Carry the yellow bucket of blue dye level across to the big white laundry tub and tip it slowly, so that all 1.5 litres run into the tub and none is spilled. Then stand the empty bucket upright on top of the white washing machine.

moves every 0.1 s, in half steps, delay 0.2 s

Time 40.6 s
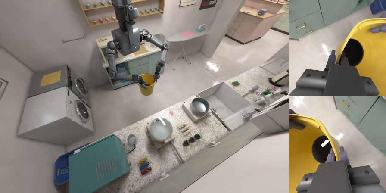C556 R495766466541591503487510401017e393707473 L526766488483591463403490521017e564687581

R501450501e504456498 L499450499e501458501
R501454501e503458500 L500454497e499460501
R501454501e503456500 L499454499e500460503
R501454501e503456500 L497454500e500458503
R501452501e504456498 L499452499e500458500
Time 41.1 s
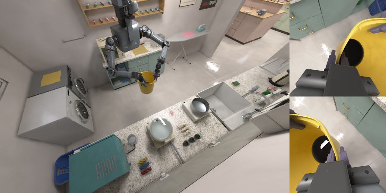C556 R495754466541591503487510401017e393695473 L526754488483591463403490521018e564676581

R501452501e504458498 L499452499e501458501
R503454503e504458498 L499454499e501460501
R501456501e503458500 L499456499e500462503
R501454501e504456498 L499454499e499460501
R501454501e504458498 L499454499e500458500
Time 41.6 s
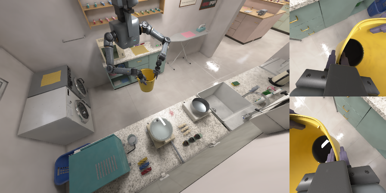C556 R495743466541591503487510401017e393684473 L526743488483591463403490521018e564664581

R501460501e503460500 L499460499e500462500
R501468501e503466503 L499468499e499468501
R501478501e503476503 L497478500e499478501
R501486501e504488501 L497486500
Re506498500
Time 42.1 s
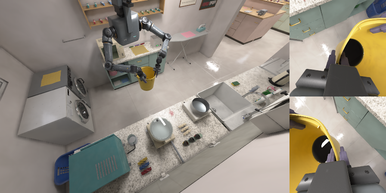C556 R495735466541591503487510401017e393674473 L526735488483591463403490521018e564655581

hold
hold
hold
hold
B501501500
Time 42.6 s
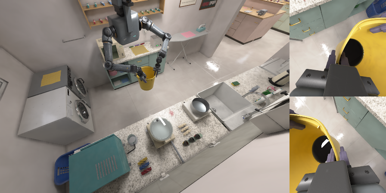C556 R495734466541591503487510401017e393674473 L525734488482591463403490521017e564655581

B503503500
B506507501
B509510502
B512514503
B516517503
